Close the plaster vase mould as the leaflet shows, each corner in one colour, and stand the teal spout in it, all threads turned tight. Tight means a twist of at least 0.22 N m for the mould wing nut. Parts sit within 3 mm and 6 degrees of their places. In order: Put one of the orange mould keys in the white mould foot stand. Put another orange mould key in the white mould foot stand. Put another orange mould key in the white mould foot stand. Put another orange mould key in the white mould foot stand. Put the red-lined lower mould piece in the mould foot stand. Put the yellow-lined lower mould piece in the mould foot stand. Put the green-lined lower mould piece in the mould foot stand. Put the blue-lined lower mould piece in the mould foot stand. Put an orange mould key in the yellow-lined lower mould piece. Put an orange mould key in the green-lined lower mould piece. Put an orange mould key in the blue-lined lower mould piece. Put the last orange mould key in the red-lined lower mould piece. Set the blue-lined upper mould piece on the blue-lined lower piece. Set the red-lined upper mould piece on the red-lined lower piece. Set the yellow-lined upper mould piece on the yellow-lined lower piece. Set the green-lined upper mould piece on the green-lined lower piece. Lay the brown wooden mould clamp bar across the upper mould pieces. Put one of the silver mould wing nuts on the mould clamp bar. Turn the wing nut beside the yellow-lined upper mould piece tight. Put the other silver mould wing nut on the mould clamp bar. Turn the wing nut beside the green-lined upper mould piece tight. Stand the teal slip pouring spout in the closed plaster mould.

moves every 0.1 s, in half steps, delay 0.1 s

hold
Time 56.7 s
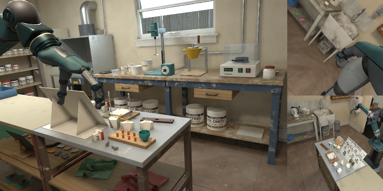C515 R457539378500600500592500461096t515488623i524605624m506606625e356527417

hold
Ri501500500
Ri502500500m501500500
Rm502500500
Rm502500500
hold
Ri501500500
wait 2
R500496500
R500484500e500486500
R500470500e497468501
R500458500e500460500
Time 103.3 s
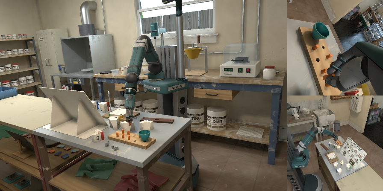C515 R470611537486599501489499401004t516535624i523553625m506555626e498512638

R452478601503514499500t499507498m500495497
R452484601503514499500
R450490600502516501500
R447496601502516501500
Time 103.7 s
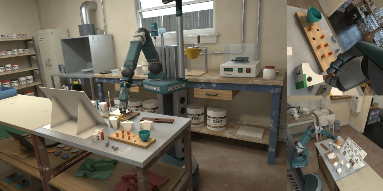C515 R460607559486599502479499402003t516536624i523553625m506555625e497500651

R447502601503518499500
R449506602501520498500
R447510601500520500500
R446514603502520501500
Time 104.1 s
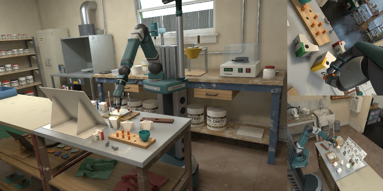C515 R450607581487599504466499406003t516536624i523553625m506555625e495494662

R447518601502520501500
R449524597502520501500
R454528589503520499500
R465530563503514499500
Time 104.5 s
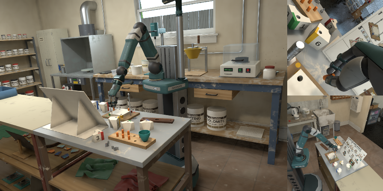C515 R440611602487599506452499412003t516536624i523553625m506555625e493491670

R478528536502508501500
R489518517t498505498i500499500m500496498
R493506508500502500500t498504498
Rt498504499
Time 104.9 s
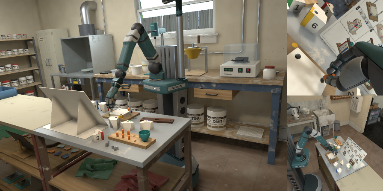C515 R435616611488599508446500416003t515536624i523553625m506555625e489492670

hold
R500500500
hold
R500504500
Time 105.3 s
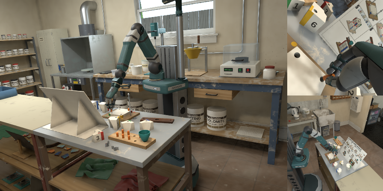C515 R435616611488599508446500416004t515535624i524553625m506556625e489492670

R500510500
R499512502
R501512503
R502514501
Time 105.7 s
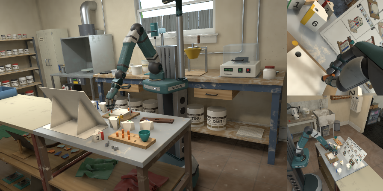C515 R435618611488599508446500416004t515535624i524553625m506556625e488493669

R500516500
R498516499
R498514499
R498510499
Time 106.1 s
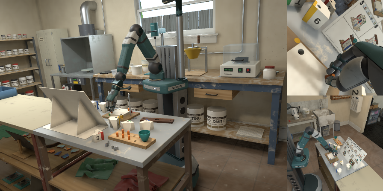C515 R435621611488599508446500416004t515535624i524553625m506556625e486494668

R498506499
Rt500505498
hold
hold
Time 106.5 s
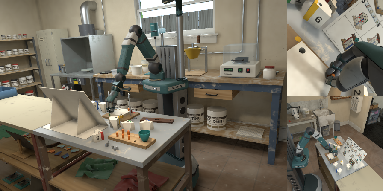C515 R434623611488599508446500416004t515535624i524553625m506556625e485495667

Rt500503499m500498499
Rt500500501m500500501
Rt500498500i500502500m500502500
Rt500496500i500505500m500504499
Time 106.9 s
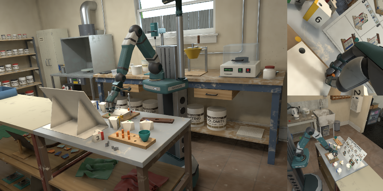C515 R434623611488599508446500416005t515535624i524553625m506556626e485495667

Rt500493500i501511500m500508499
Rt500495500i500510500
Rt500499500m500504500
Ri500502501
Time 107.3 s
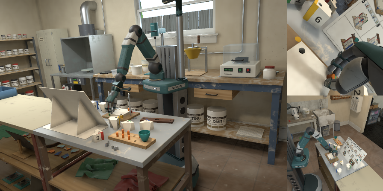C515 R434623611488599508446500416019t515529624i524562625m506563625e485495667

hold
R499498502
R499488502
R500472500
R505462491498500499500
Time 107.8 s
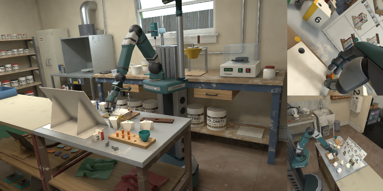C515 R434622611488599508446500416019t515530624i524564626m506564625e486494667

R513462475496500498500
R526466453494500494500
R537466429490500492500
R545470413488500489500
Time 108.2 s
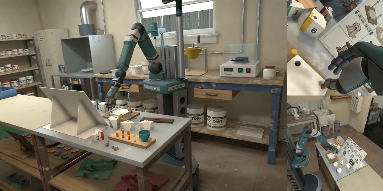C515 R437614606490599505446499416019t515530624i524564626m506564625e491492670

R549476406488502489500
R551482403486502488500
R552486401486502488500
R552492401487502486500
